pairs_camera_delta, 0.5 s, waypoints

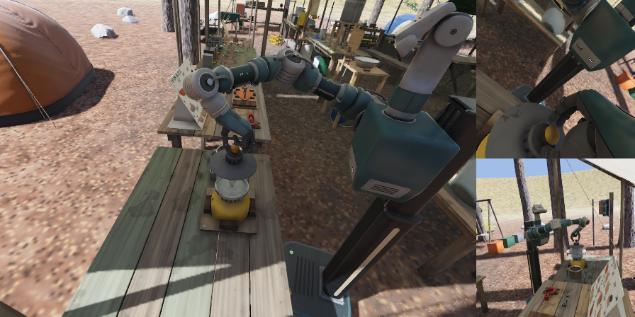R -5 -34 667, -8 79 61, 100 5 6, 36, tips 14 21 124, 24 72 125, 6 73 125, -10 40 65, -22 39 58. Camera 1441, 8 -78 -62

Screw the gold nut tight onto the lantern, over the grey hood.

position x=+0 y=-1 z=+1 rotation rx=+5.5 ry=-46.7 rz=-36.6 grip=-1 thumb thumb_x=+0 thumb_y=-1 thumb_z=+0 index index_x=+0 index_y=+0 index_z=+0 middle middle_x=+0 middle_y=+0 middle_z=+0 ring ring_x=+0 ring_y=+0 ring_z=+1 little little_x=+0 little_y=+0 little_z=+0
